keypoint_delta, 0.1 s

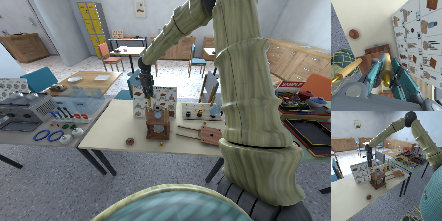R -126 453 696, 0 100 1, 55 -1 83, 21. Base. Head -27 41. Camera 771, 0 65 76, 100 0 0

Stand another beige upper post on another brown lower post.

R494508498510500516487501481 B500500500
